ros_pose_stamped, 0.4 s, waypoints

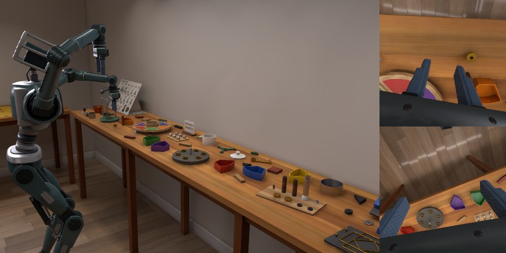R 351 -223 1350, 0 0 -100, 0 100 0, 110. L 539 352 1022, 0 0 -100, 0 100 0, 37. Base. Camera -4 -2118 1530, 41 88 -25, 91 -42 0
right_pose: {position: {x: 0.3505, y: -0.2231, z: 1.3497}, orientation: {x: 0.001, y: 1.000, z: 0.000, w: 0.001}}
right_gripper: {position: 0.1100}
left_pose: {position: {x: 0.5387, y: 0.3520, z: 1.0215}, orientation: {x: 0.001, y: 1.000, z: 0.000, w: 0.001}}
left_gripper: {position: 0.0374}
base: {forward: 0.0000, left: 0.0000, turn_left: 0.000}

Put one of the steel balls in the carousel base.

right_pose: {position: {x: 0.3512, y: -0.2241, z: 1.3493}, orientation: {x: 0.001, y: 1.000, z: 0.000, w: 0.000}}
left_pose: {position: {x: 0.5392, y: 0.3513, z: 1.0215}, orientation: {x: 0.001, y: 1.000, z: 0.000, w: 0.000}}
base: {forward: 0.0199, left: -0.0239, turn_left: 0.009}
